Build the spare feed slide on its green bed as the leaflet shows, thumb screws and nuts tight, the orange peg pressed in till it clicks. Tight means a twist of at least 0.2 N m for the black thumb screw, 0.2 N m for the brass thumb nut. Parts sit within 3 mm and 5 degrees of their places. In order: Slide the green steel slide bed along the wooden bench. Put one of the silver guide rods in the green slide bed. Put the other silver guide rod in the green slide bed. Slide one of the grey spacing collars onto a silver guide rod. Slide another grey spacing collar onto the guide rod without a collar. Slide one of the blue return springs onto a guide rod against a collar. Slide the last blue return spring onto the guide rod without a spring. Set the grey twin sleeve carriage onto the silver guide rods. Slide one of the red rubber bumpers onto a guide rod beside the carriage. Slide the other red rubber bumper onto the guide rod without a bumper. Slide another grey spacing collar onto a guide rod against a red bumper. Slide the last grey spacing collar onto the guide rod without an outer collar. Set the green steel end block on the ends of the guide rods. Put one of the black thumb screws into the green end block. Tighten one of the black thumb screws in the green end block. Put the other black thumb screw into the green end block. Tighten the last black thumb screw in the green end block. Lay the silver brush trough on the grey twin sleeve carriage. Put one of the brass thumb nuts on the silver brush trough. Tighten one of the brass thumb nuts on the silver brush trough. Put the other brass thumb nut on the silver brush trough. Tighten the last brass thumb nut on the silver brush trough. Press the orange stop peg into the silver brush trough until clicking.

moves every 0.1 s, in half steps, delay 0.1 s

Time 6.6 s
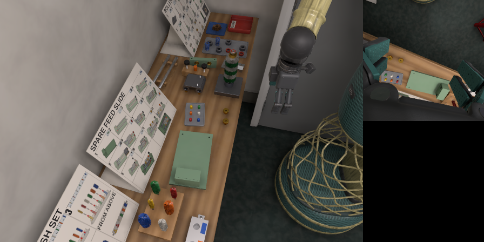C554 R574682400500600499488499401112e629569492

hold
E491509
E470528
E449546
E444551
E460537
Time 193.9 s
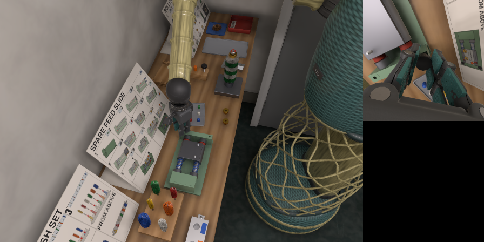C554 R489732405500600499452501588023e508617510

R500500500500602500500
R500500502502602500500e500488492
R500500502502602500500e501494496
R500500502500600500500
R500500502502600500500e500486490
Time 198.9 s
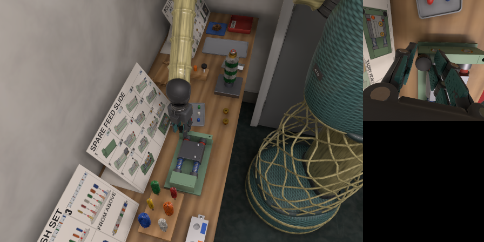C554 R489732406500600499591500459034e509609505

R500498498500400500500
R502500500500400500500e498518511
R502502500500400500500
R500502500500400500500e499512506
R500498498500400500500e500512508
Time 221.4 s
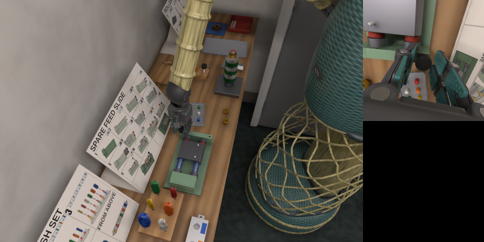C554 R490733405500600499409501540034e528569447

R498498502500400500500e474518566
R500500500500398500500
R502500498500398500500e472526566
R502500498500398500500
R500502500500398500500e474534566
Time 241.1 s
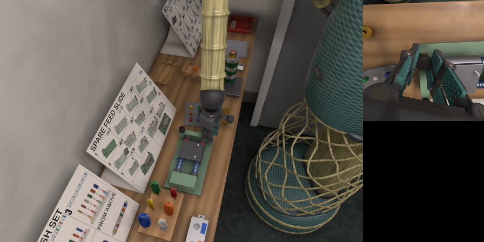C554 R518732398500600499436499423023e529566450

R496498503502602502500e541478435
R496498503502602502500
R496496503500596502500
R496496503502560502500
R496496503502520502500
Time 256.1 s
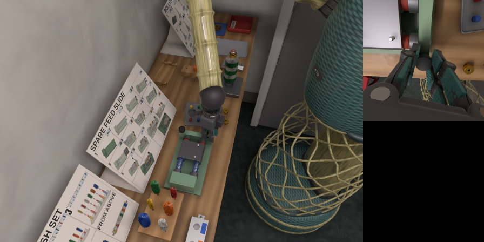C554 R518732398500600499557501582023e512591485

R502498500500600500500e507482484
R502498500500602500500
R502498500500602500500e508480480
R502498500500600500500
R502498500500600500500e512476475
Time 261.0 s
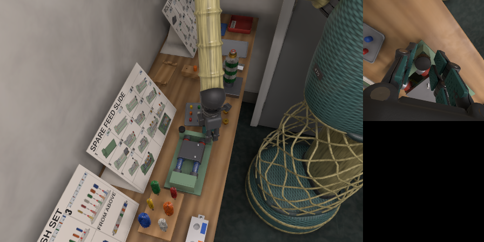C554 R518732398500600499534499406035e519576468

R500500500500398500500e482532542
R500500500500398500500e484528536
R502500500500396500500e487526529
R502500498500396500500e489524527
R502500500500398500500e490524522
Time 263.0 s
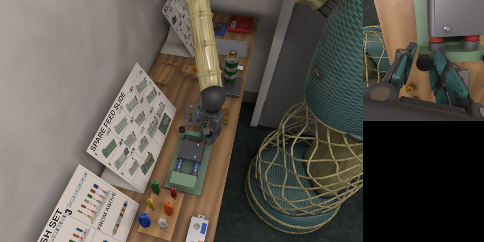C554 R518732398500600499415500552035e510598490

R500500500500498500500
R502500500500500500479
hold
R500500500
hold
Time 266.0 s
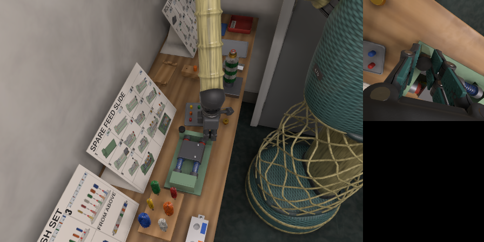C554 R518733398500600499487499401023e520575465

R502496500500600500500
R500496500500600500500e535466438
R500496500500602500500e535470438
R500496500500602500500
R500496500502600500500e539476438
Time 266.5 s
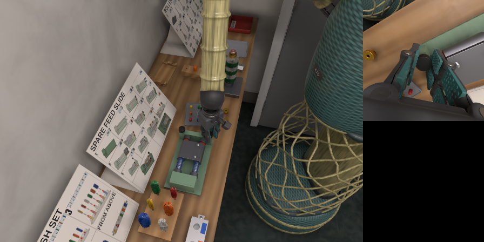C554 R518733398500600498411499455023e529567449

R500494500502594500500e533482449
R500494500502558500500
hold
hold
R500500500500500500500
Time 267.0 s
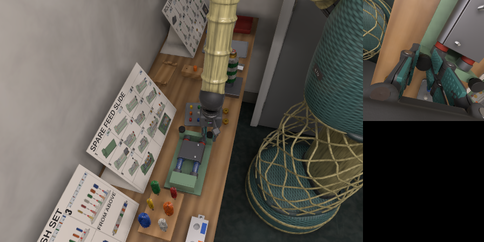C554 R518733398500600499400500508023e535563438

hold
hold
hold
R500500500500500500511
hold
hold
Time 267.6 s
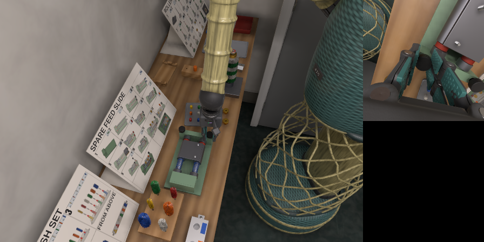C554 R518733398500600499400500508028e535563438

hold
R502498500500496500500
R502498500500462500500
R500496500500420500500e476510545
R500498500500398500500e465518564
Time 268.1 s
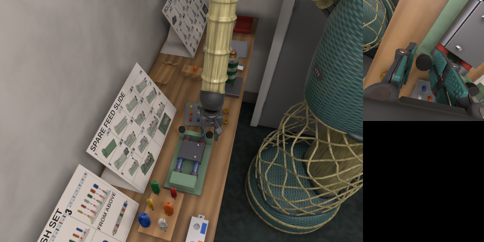C554 R518733398500600499401500487035e534563439

R500500500500394500500e460526569
R500502500500394500500e458530571
R500500500500394500500e460534571
R502500500500394500500
R502500500500394500500e468536559
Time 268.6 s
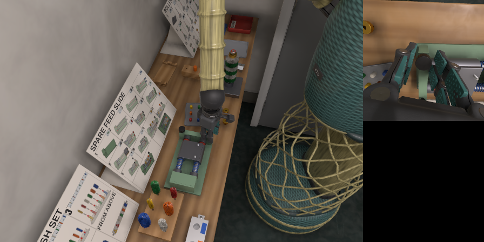C554 R518732398500600499459499409035e524571458

R502500498500394500500
R500502500500394500500e475536550
R500502500500394500500
R502500498500396500500e483532540
R502500498500398500500
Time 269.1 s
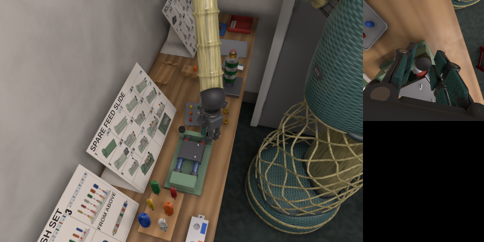C554 R518733398500600499557500418035e517580472

R502500500500400500500e488526531
R500500500500400500500
R502502500500398500500e488524525
R500500500500398500500
R500500500500398500500e492520522
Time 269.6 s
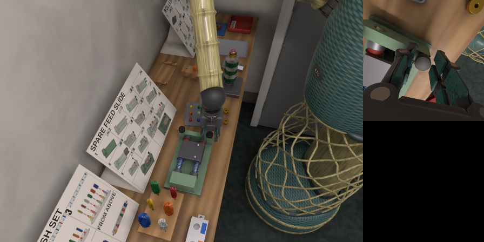C554 R518733398500600499600500502035e513587480

R500500500500398500500
R502500498500398500500e493520516
R502500498500400500500
R500500500500400500500e493520518
R500500500500398500500
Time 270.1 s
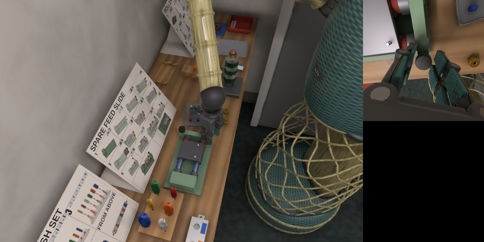C554 R518733398500600499554501584035e512592485

R500500500500398500500e496512511
R500500500500398500500e496514513
R502500500500398500500e496514513
R502500500500398500500
R500500500500398500500e496512511
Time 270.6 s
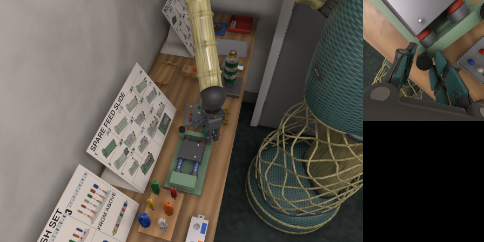C554 R518733398500600499460501592035e510596489

R500500498500398500500
R500500498500400500500e496512511
R500500500500402500500
R500500502500434500500
R502500500500474500500
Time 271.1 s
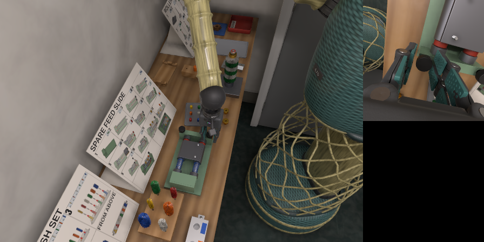C554 R518733398500600499403500522035e509599491

hold
R500500500500500500479
hold
hold
hold
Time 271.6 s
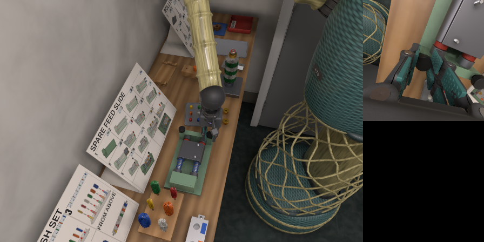C554 R517733398500600499401500517024e510599491

R504500499500504500500
R504500499500536500500e499502504
R504500499500576500500
R504500499500596500500e502492491
R504500499500602500500
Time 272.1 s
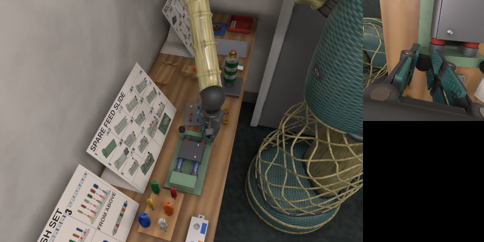C554 R517733398500600499415500552023e510598491

R504500499500604500500e502490491
R504500499500602500500
R504500499500602500500e502490491
R504500499500602500500
R504498499500604500500e504488489
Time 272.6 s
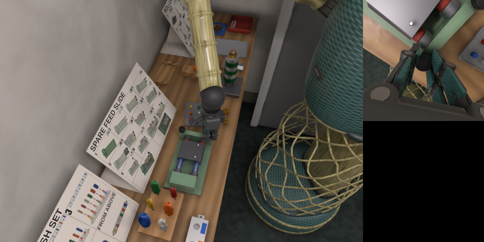C554 R517733398500600499495501600023e510596488

R504498499500604500500
R504498499500602500500e504486487
R504498497500602500500
R504498497498602500500e506484487
R504498497498602500500
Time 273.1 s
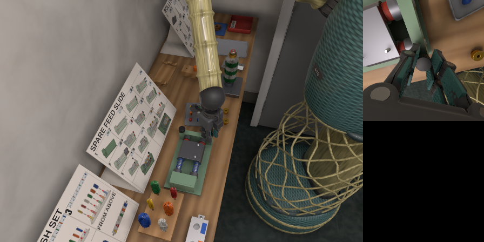C554 R517733398500600500574500567023e512592485

R504498497500602500500e507482482
R504498497500602500500
R502498498500604500500e508478480
R502498498500604500500
R502498498500602500500e512476475
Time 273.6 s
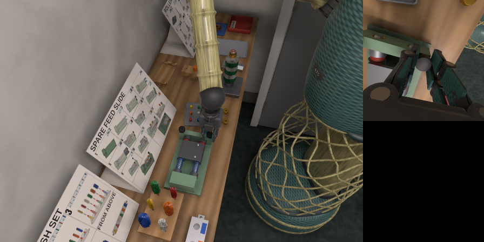C554 R518733398500600499597500476023e513587480

R502498498500602500500e510480478
R502498498500602500500
R502498498500602500500e516470464
R502498500500602500500
R502496500500600500500e521468459
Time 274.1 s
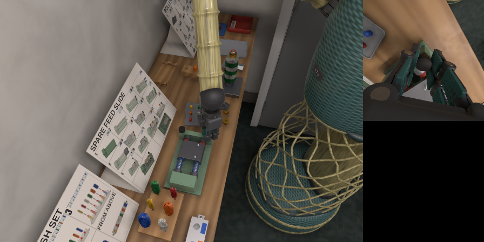C554 R518733398500600499525499403023e517580472

R500496500500602500500e522468457
R502496500500604500500e527466450
R500498500500604500500e530466443
R500498500500604500500e533466439
R500498500502602500500e536466434
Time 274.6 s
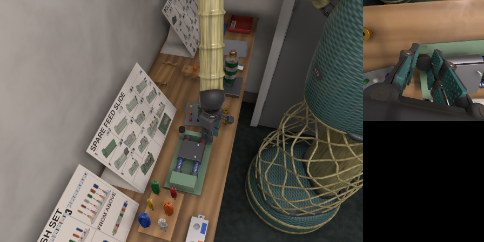C554 R518733398500600498435499424025e523571459

R500498500502600500500e536470434
R500498500500568502500e527480458
R500498500500528502500
hold
hold
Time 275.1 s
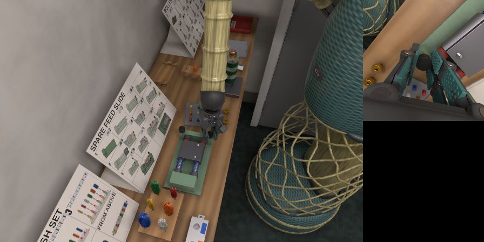C554 R518733398500600499403499474024e530566446

R500498500500500500511
hold
hold
hold
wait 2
R502472500e516476501
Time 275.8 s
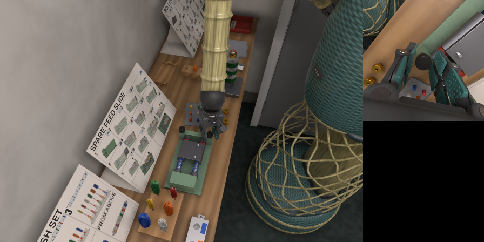C554 R518733398500600499403499474035e530565446

R504448499e531456504
R504460499e525468503
R502488500502500498500e507492503
Re498502502
hold
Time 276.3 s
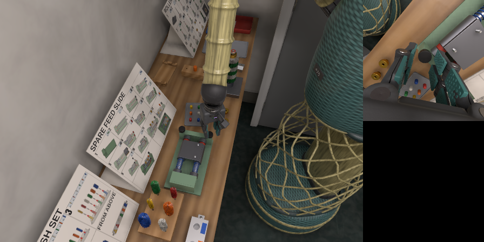C554 R519725398500600500403500474035e535559447

R500498500
R502488500e500488500
R500474500e500472498
R498460500e500460500
R500452500e503454504
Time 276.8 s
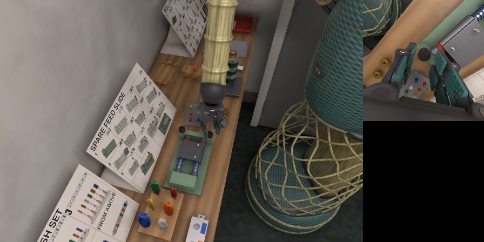C554 R518722398501600500403500474035e535556447

R502450500e503454506
R502458500e500458502
R500472500e497466493
R500488500e497484493
Re498496498
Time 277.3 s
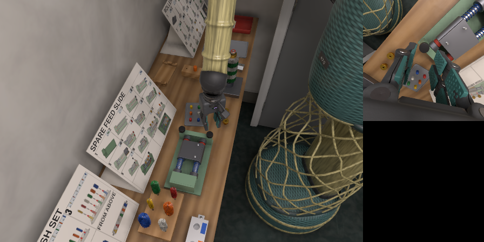C554 R518711398500600500403500474035e535545447

hold
hold
R497478525500512500514e520476508
R491456551500522500500e532454531
R488434574498532500500e543438553
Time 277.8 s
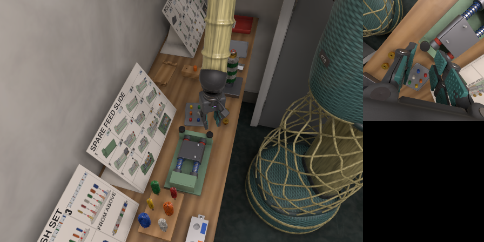C554 R518709400501600500403501478039e537542447

R483422593500540500500
R482418599500542500500
R484422601500542500500e560438578
R498440608502546500500
R514460615502550498500e556454546
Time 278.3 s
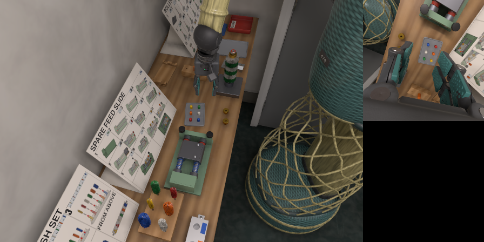C554 R514691422500600498400500509049e551524467

R525482621502552498500e547464532
R534496626502552500500e540472517
R536502626502552500500e534478520
R538500623502552500500e529482523
R538500625502550500500e524486530
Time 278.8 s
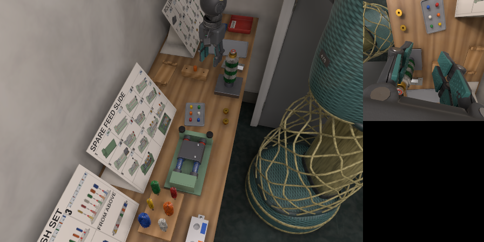C554 R520684458500600498419501559049e563515478

R538500627502550500500e519488535
R538502625504552499500e517492537
R538502625504552499500e517496546
R536502625502550498500e515498548
R538504623502552498500e510502543
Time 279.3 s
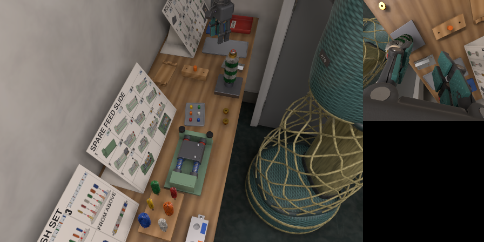C554 R531684493499600498456502590049e569512493

R540520613504552499500e494512546
R540544594504552499500e471528552
R538580548504544497500e429556546
R533610502504534497500
R529624480504528499500
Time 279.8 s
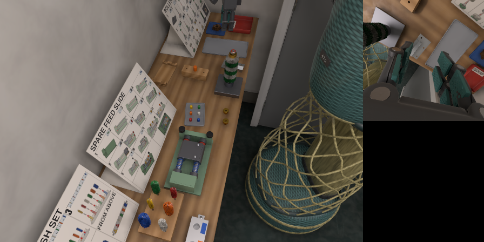C554 R541694519499600497502503600049e565519510

R530626474502528500500
R532624476500528500500e414630594
R530620478500526502500e434636604
R525596483500522502500e461620597
R518566486500516500500e484588576
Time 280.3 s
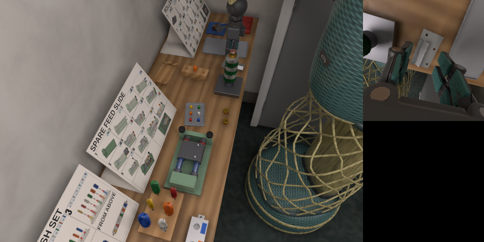C554 R549729513500600499529501596049e539552531

R510532490e496548544
R505510495500502502500e499514516
Re501502504
hold
R500504500
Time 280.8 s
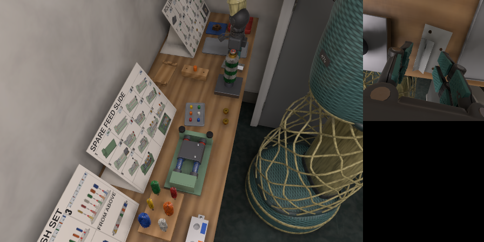C554 R552738511499600499536501593049e537564541

R496524501
R494544503
R496546503
R500534500500498500500
R500518500
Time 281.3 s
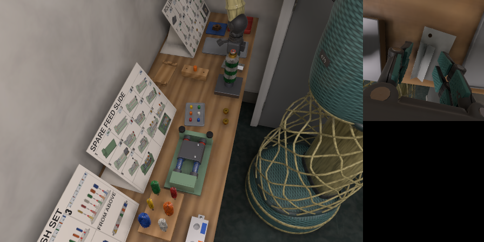C554 R551745512500600499536501593049e534573544

R501506496
R501502496
hold
hold
R500498500500500500460
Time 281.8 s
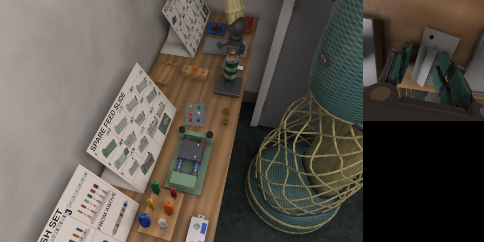C554 R551748511499600499536501593049e533576545

R500498500500500500460
R500498500500500500460
R500500500500500500468
hold
hold
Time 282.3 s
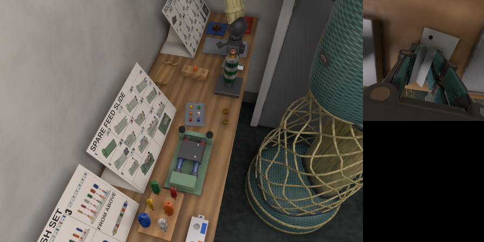C554 R551748512499600499536501593028e533576545

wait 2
R500484498
R496466499500496500500
R474446503500474500500
R447434508502450500500
R429432509502436500500
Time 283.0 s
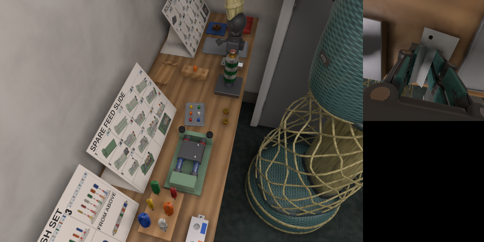C554 R548742512499600499527502596028e534567540

R423436511502430500500
R425440512502428500500
R428444507500430500500
R441458487500430500500
R454472464500428500500
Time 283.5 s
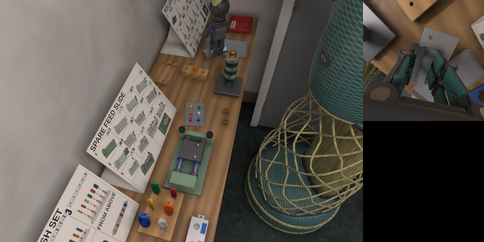C554 R528724515500600499463501593028e536546514

R468486441500428500500
R476494425500430502500
R481498420500430502500
R482498418500430500500
R482498418500430500500
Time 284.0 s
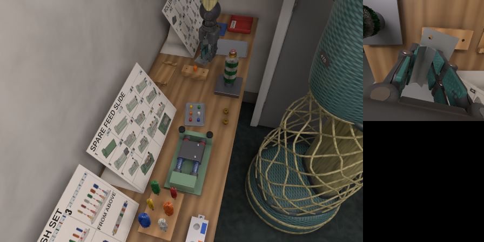C554 R519720499500600500412500547028e533543496

R482498418498428500500
R482498418498428500500
R483498420500430500500
R485498419500430500500
R484498417500428500500e498502460
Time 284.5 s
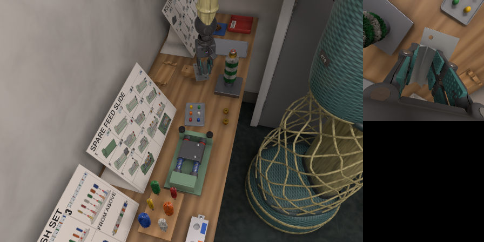C554 R515720478500600500401500486028e531543477

R482498418498430500500e498504468
R480498418498428500500e500506465
R482500418500428500500e498506470
R482498418500430500500e497508476
R482498418498430500500
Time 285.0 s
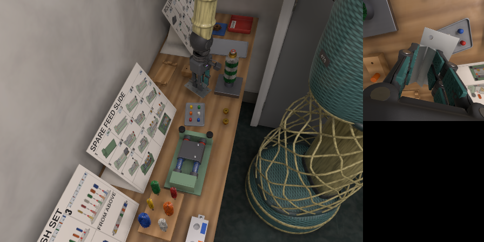C554 R509720453500600500438500422028e531545466

R483498420498428500500
R485500419500428500500
R482500418500430500500
R482500418500430500500e480524512
R485498419498430500500
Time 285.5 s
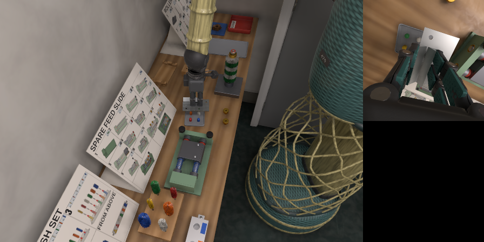C554 R504720430499600500502500400028e528548461

R485500419498430500500
R483500420500430500500
R484500417500428500500
R486498417498428500500e472546511
R484500417498430500500e471550508
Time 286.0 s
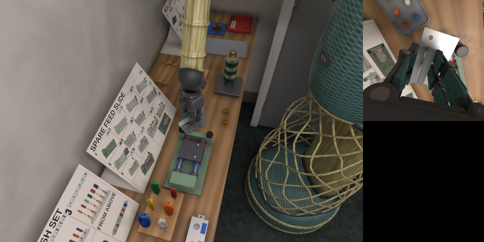C554 R500720407499600500566501425028e521558464

R485502421500432500500e473550497
R487514433500442500500
R493526451498458500500
R497528474498478500500
R499522494
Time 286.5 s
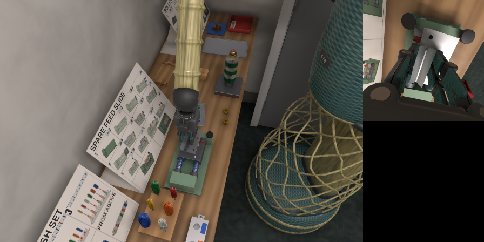C554 R496723388500600500596500473028e514572462

R502512502
hold
hold
hold
R500502500
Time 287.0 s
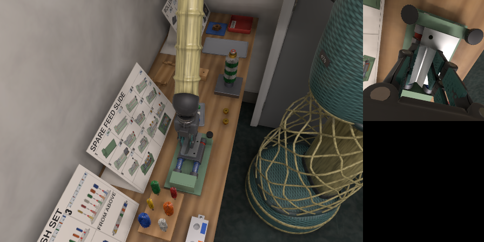C554 R496726387499600499597501475028e514574461

R502504498
R504508497
R504508497
R502510498
R500510500
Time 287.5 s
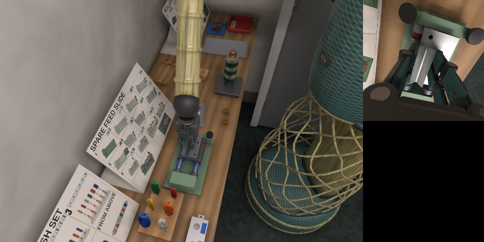C554 R496728387499600499597501475028e513575459

R500510500
R500510500
R500510500
R500508500
R500508500
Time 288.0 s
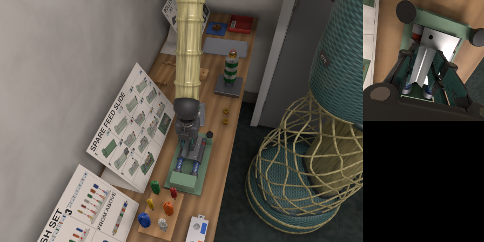C554 R496731387499600499597500475028e513577458

R500506500
R500500500
hold
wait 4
R500500500500500500510
R500500500500500500508
